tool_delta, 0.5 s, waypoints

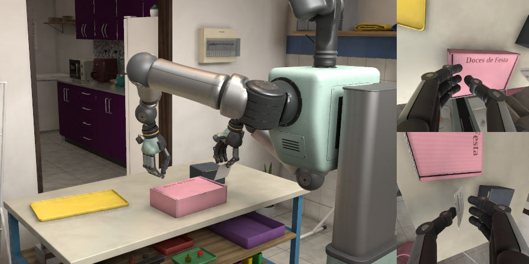R 115 492 1759, -21 95 24, -62 -31 71, 21, tips 0 -20 146, 23 19 146, 0 19 146, -23 18 146. L -133 492 1609, 20 97 17, 74 -26 63, 4, tips 0 12 145, 23 -10 147, 0 -10 147, -23 -10 147. Base. Camera 1484, 0 21 98, 100 -1 0

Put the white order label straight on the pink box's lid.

R500500500500500500493t500501500i500505500m500493498r500506500 L500500500500500500501t500500500i500500501m500500500r500500500 B500501500
